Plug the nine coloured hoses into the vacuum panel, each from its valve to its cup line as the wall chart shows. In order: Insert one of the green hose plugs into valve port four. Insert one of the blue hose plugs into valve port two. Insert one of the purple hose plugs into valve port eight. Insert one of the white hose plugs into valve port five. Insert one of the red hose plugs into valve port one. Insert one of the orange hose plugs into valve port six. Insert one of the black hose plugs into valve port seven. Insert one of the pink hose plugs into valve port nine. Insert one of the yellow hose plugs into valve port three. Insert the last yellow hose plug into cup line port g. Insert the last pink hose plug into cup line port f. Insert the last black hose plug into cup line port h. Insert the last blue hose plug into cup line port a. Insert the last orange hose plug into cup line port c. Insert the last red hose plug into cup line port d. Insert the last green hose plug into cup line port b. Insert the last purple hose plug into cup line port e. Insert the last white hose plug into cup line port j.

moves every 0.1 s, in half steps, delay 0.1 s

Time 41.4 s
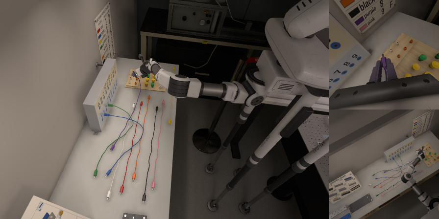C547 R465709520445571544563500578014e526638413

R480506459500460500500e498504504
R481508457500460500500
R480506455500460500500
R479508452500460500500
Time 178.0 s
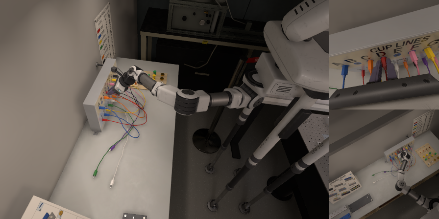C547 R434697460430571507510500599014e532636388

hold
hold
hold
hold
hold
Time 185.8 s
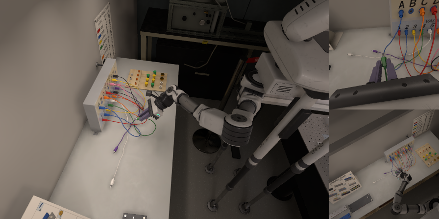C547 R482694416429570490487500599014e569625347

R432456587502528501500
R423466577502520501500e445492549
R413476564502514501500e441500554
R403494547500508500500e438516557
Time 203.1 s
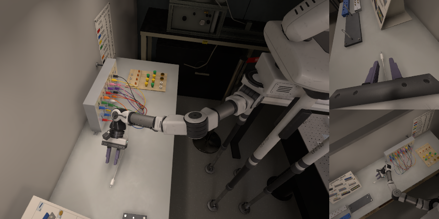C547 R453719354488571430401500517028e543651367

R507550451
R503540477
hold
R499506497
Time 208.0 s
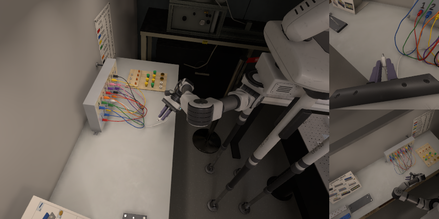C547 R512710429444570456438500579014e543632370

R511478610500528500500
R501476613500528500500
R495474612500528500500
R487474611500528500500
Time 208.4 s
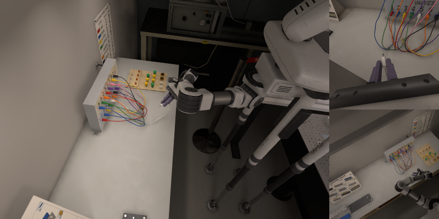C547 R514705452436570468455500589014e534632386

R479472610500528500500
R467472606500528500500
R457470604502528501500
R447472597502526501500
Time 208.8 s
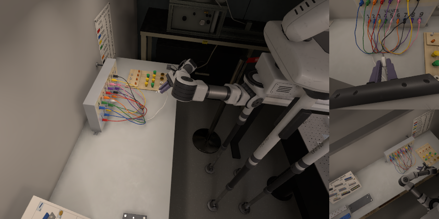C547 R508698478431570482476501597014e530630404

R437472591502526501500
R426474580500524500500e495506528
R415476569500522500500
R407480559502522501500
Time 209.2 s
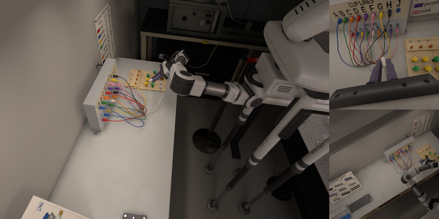C547 R496693493429570493491501600014e529629409

R399480547502522501500
R396482537502520501500
R394484532502516501500
R393488529501512503500
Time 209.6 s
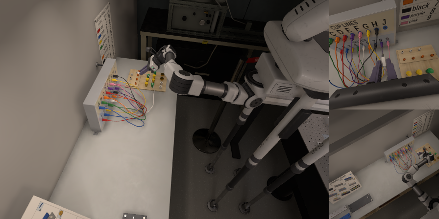C547 R475689503429570503505500600014e528631412

R394498526
R405524520500504500500
R417546513
R437550506
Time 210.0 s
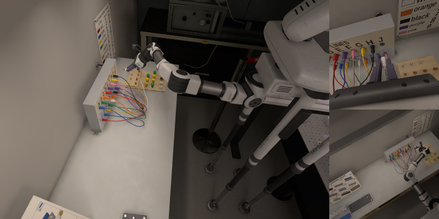C547 R455691509429571507510500600014e527636419

R456538501
R475520498
R487506499
R494500500
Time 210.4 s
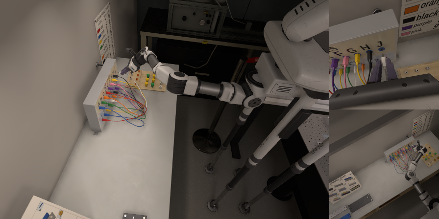C547 R447698510429570507510500600014e526642424

hold
hold
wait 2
R492500499
R485498500499502502500
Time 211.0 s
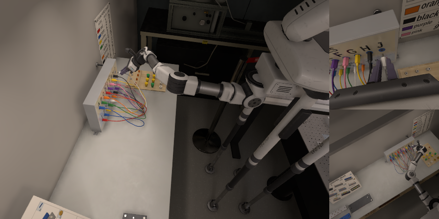C547 R446698510429570507510500600014e526642425

R482500501
R482500501
R481500503
R480500502
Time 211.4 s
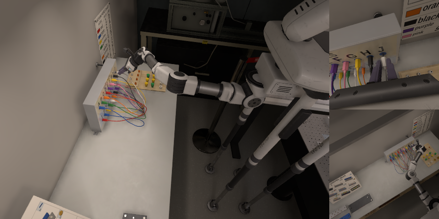C547 R442698510429570507511501599014e526643426

R476500501502500501500
R475500503
R476500501
R480500502
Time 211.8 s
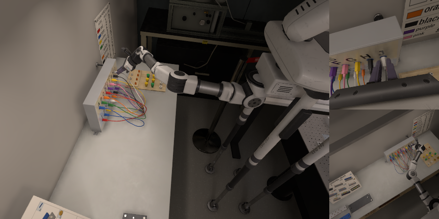C547 R440697510430571507510500599014e526644428

hold
R485500500
R494500500
R501500498
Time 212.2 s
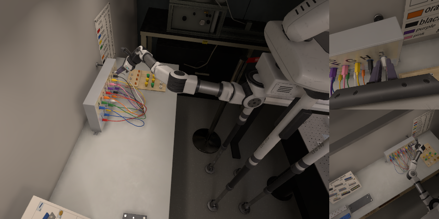C547 R440697510430571507510500599014e526644429

R503500499
R503500499
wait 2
R503500499500500500510
hold
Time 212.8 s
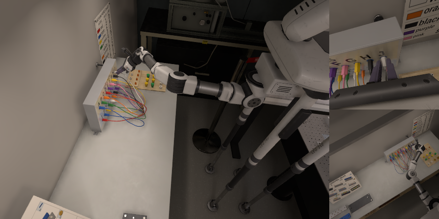C547 R440698510428569508511500599014e526644428

hold
hold
hold
hold
R507492499
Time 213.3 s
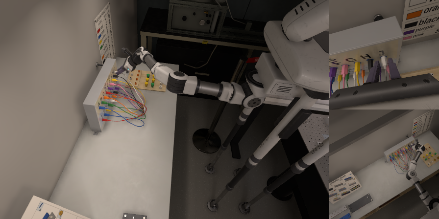C547 R440698510429569508511500599024e526644427

R523476496e501472487
R541456491500500500540e502458475
R553442481500500500540e503452460
R560436470500500500540e507450447
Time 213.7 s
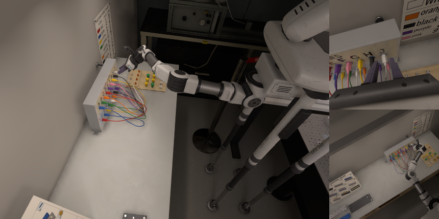C547 R445693509428569508511500599038e526639424

R563434463501500498540e510452439
R562436459499500497540e514452441
R559438457498498499528
R551446460
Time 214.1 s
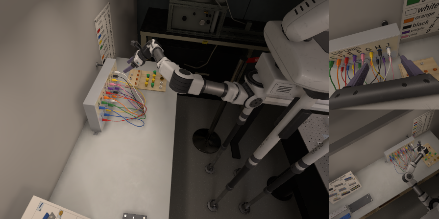C547 R457679502429570508511500599096e529629412

R541460469
R525474482501500498500
R510488491
hold
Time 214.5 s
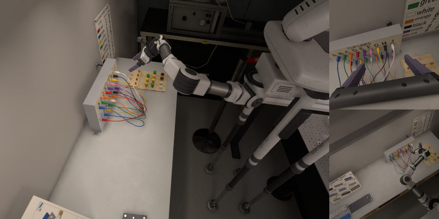C547 R466671496428569507510500599110e532622404

R500500500
hold
hold
hold
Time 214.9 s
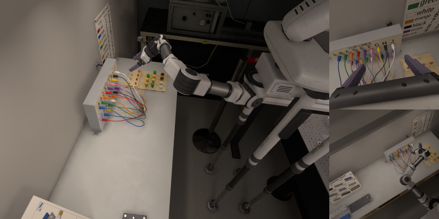C547 R466670495429570507510500599110e532622404

hold
hold
hold
hold
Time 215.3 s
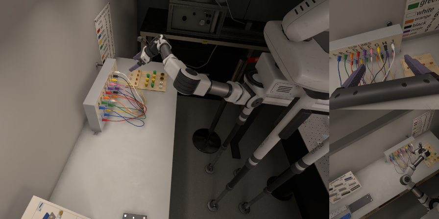C547 R466670495429570507510500599110e532622404

done
